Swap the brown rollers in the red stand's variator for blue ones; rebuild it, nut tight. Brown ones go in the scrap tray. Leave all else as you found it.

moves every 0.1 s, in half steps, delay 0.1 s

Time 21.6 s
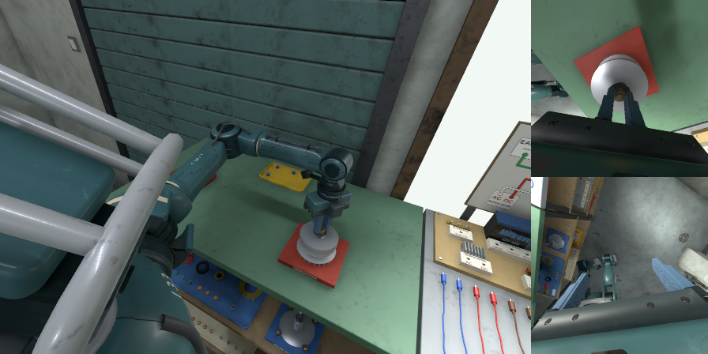C536 R552582219500600499518499402110e493544175 L544633373499600500588501547018e478583408

hold
hold
hold
L500500500500500500510
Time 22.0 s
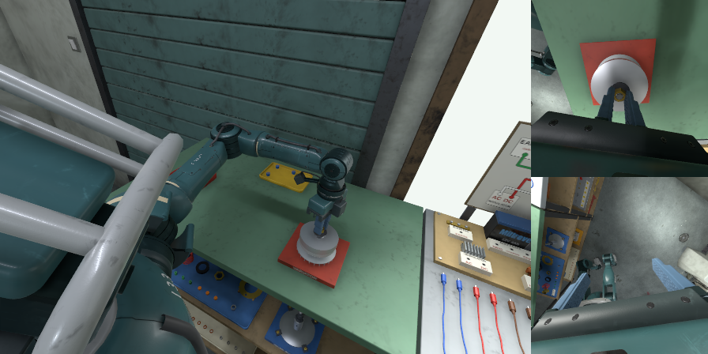C536 R552582219500600499518499402110e493544175 L544633373499600500571501570018e478583408

hold
hold
hold
L500500500500524500500
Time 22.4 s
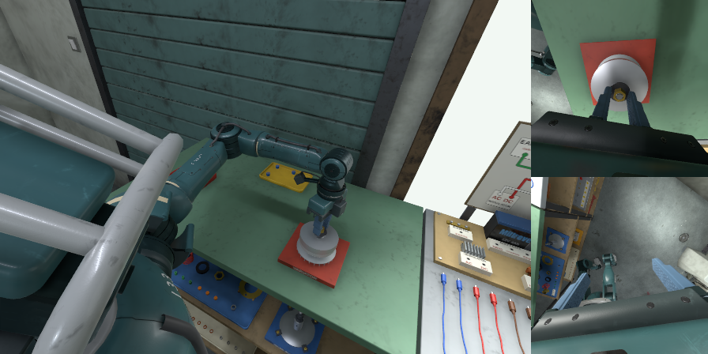C536 R552582219500600499518499402110e493544175 L544633373499600500571501570028e478583408

L500500500500566500500e498500501
L500500500500596500500
L500500500500606500500
L500500500500606500500e498500501
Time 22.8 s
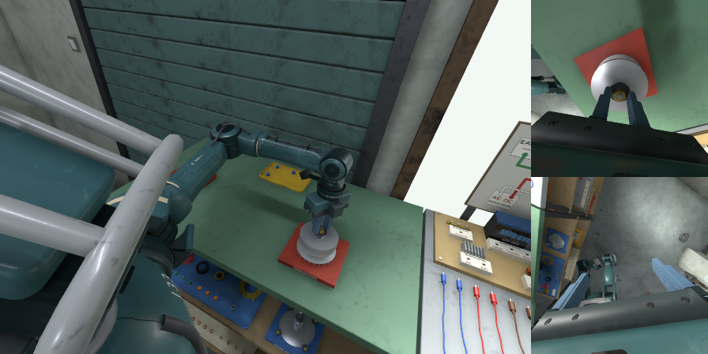C536 R552582219500600499518499402110e493544175 L544633373499600500594501534028e478583408

L500500500500606500500
L500500500500608500500
L500500500500606500500
L500500500500606500500e500500500
